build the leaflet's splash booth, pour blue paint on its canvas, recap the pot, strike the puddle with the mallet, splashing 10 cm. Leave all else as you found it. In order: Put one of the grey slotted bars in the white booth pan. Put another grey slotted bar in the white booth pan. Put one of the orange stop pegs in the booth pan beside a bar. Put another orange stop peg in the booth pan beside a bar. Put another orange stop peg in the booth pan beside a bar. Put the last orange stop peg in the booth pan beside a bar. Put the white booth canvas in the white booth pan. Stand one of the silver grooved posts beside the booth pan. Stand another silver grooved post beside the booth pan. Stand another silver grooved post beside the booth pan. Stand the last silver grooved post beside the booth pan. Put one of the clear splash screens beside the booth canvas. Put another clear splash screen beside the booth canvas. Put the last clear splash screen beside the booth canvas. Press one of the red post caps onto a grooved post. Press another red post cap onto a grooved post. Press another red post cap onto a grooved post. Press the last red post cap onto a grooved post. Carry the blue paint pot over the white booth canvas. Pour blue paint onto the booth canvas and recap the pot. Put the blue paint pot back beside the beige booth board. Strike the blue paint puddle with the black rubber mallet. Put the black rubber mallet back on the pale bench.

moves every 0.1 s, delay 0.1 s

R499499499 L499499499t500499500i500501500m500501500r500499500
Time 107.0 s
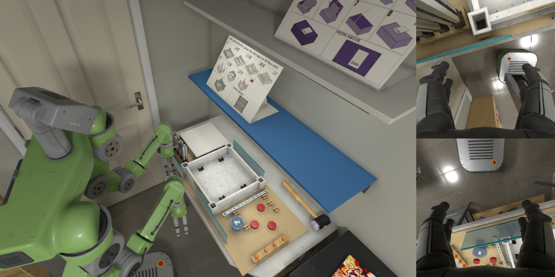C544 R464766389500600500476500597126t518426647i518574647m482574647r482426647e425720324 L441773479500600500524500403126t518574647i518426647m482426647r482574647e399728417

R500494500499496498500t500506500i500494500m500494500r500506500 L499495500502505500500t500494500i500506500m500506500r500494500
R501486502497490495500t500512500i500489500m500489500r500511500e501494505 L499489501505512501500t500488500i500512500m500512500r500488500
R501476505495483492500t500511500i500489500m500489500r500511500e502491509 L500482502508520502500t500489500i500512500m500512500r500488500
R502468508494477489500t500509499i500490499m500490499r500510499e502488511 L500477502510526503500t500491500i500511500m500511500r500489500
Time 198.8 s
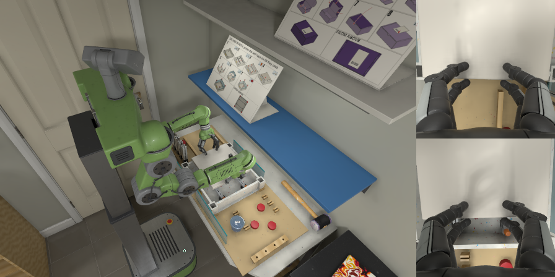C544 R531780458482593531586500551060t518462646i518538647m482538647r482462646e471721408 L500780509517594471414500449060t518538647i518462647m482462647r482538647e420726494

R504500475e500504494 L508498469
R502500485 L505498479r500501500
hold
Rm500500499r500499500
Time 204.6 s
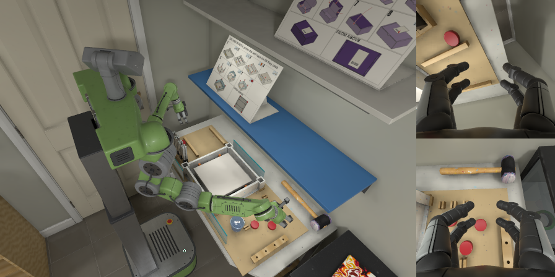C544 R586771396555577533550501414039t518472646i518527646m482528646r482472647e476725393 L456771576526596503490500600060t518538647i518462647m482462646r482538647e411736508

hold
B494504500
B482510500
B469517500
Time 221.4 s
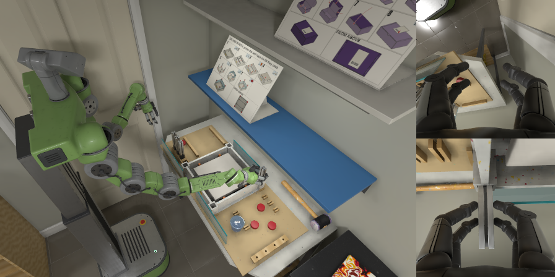C544 R571776460575550544449500586025t518480646i518521646m482522646r482480647e451734412 L405771575526596503490500600060t518538647i518462647m482462646r482538647e359737507

Rt500494500
hold
hold
R495494497 L502499496499502498500t500494500i500505500m500506500r500495500
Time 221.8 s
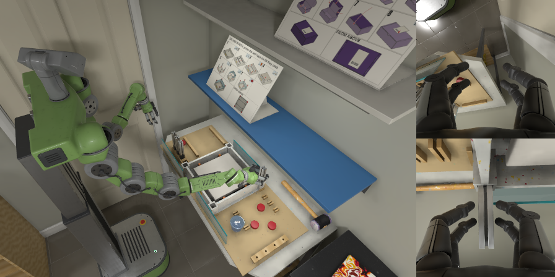C544 R571776460575550544449500586037t518474646i518526646m482526646r482474647e451734412 L405771575526596503490500600060t518538647i518462647m482462646r482538647e359737507

R487485493 L507498491497506495500t500490500m500510500
R481479489 L514498483494511490500t500495500i500505500m500506500r500495500
R480476488m500501500 L522498474492516486500t500495500i500505500m500505500r500495500
R484481491 L528500469490520483500i500505500m500503500r500495500
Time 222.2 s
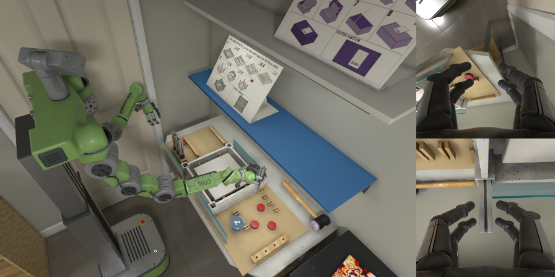C544 R566770457575550544449500586037t518474646i518527646m482526646r482473647e445737410 L410770570535593493502506600048t518531647i518467647m482469647r482533647e359736506

R492490496 L530502468490523482500t500495499i500506499m500506499r500495499
R499498499 L528504470491525482500t500485495i500521494m500521494r500479494
L526503472492526482500t500499500i500501500m500501500r500499500
L523502475493526482500t500504501i500497501
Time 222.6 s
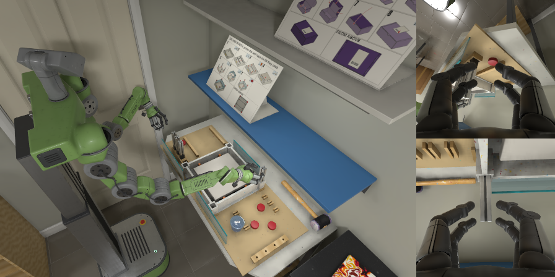C544 R563766455575550544449500586037t518474646i518527646m482527646r482473647e442739408 L423771556550580466539514591025t518521644i518480644m482481644r482520644e360736507

L521501477493526482500m500490503
L519500480493525482500r500504501
L518499486493524483500
L516499490493521485500
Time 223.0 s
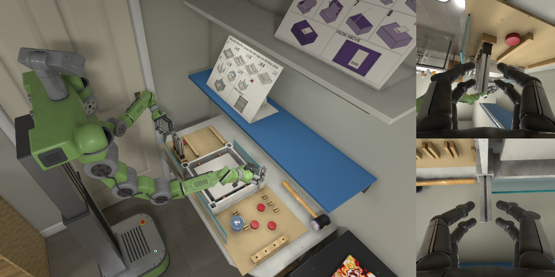C544 R563766455575550544449500586037t518474646i518527646m482527646r482473647e442739408 L432771546551561439572508569039t518528646i518473646m482473647r482528646e364735514

L513499493495516488500
L507499495497509493500
L502499497499504497500
hold
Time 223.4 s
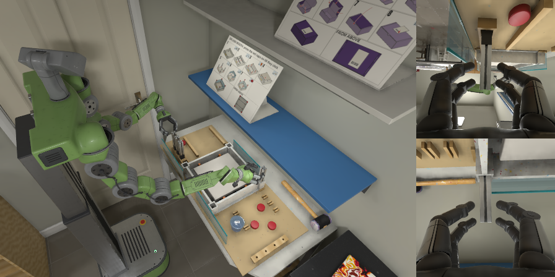C544 R564766455575550544449500586037t518474646i518527646m482527646r482473647e442739408 L437771543545550425586501552039t518528646i518473646m482472647r482528647e371731523

hold
hold
hold
hold
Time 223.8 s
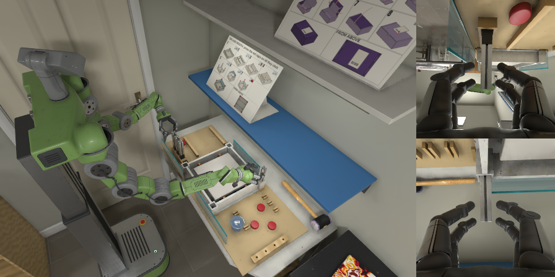C544 R563766455575550544449500586037t518474646i518527646m482527646r482473647e441739408 L437771543545550425586500551039t518528646i518473646m482472647r482528647e371730523

hold
R500499500
hold
hold
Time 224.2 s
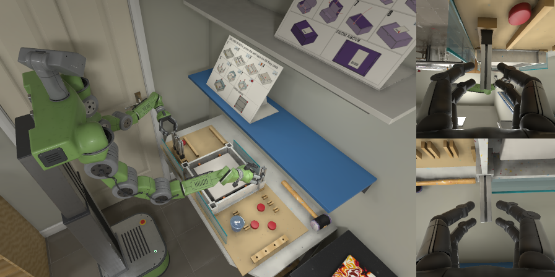C544 R564766455575550544449500586037t518474646i518527646m482527646r482473647e442739408 L437771543545550426586500552039t518528646i518473646m482472647r482528647e371730523

hold
L503502493500501500500
L507505487500502500500
L509507484501502500500
L509508483
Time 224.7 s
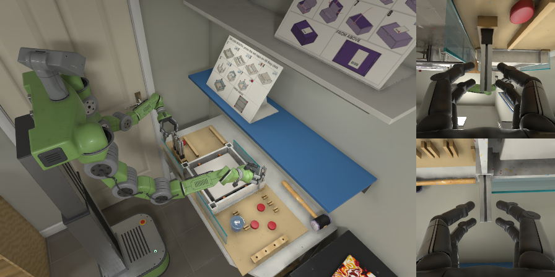C544 R564766455575550544449500586037t518474646i518527646m482527646r482473647e442739408 L439772541544550425586500550039t518528646i518473646m482472647r482528647e372731522

L508508484
L506508485
L503504491
hold
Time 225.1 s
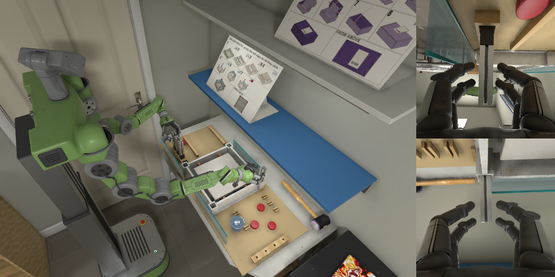C544 R564766455575550544449500586037t518474646i518527646m482527646r482473647e442739408 L442776534543550425587500549039t518528646i518473646m482472647r482528647e372735518

hold
L499500500t500498500i500502500m500503500r500497500
Lt500495500i500504500m500505500r500495500
Li500504500
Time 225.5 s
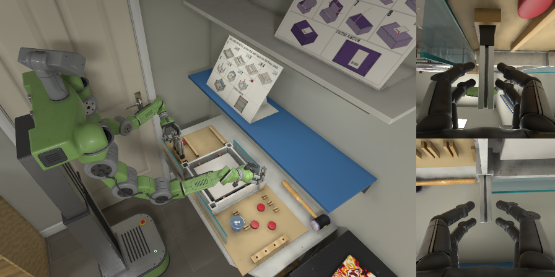C544 R564766455575550544449500586037t518474646i518527646m482527646r482473647e442739408 L443777533543550425587500550038t518527646i518473646m482474647r482527647e372735517

Lt500495500i500504500m500505500r500495500
Lt500495500i500504500m500505500r500495500
Li500504500m500505500r500495500
Lt500495500i500504500m500505500r500495500
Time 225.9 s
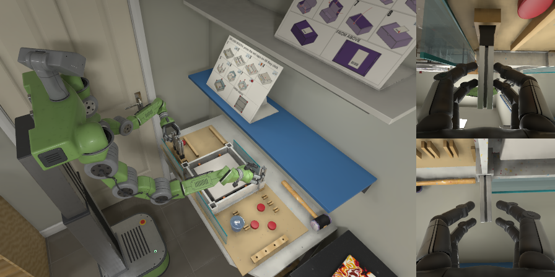C544 R564766455575550544449500586037t518474646i518527646m482527646r482473647e442739408 L443777533543550425587500550026t518520646i518478646m482479647r482521647e372735517

Lt500501500i500504500m500501500r500499500
Lt500499500i500501500m500503499r500498499
Lt500492497i500511496m500512495r500488495
Lt500484494i500519492m500521491r500478491
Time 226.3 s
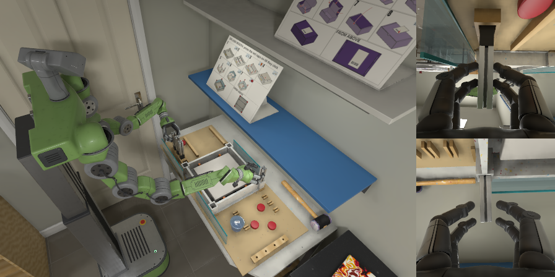C544 R564766455575550544449500586037t518474646i518527646m482527646r482473647e442739408 L443777534543550425587500550024t518520647i518480647m482481647r482520647e372735517

Lt500481492i500525489m500527488r500473488
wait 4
L499498499
hold
hold
